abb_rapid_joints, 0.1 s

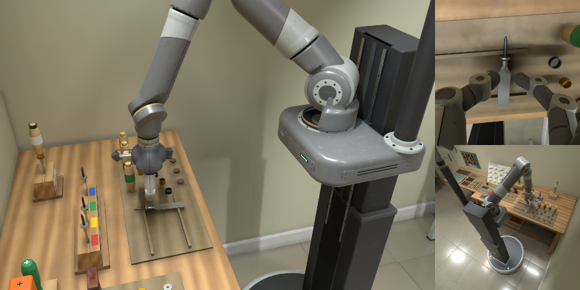R joints 41 45 26 116 -58 31 114, 520 -168 939, 5 -6 -100, -14 -99 5, 19, tips 0 -23 176, 30 125 157, 0 20 178, -30 122 160. Torso joints 916. Base. Camera 631 819 1721, -26 -80 -54, -95 31 1
MoveAbsJ [40.7,45.2,25.6,116.2,-58.1,30.5,114.2], vmax, fine, tool0;
g_MoveTo 19.4;
Set_thumb [0.0,-22.6,175.6];
Set_index [30.3,124.6,157.1];
Set_middle [0.0,20.1,178.2];
Set_ring [-30.3,121.8,159.6];
Set_torso [916.4];
Set_base [0.0,0.0,0.0];

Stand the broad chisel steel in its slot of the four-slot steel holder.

MoveAbsJ [40.6,47.7,26.0,113.4,-57.1,34.5,110.7], vmax, fine, tool0;
g_MoveTo 19.2;
Set_thumb [0.0,-22.4,175.6];
Set_index [30.3,124.3,157.3];
Set_middle [0.0,20.3,177.5];
Set_ring [-30.3,125.9,155.5];
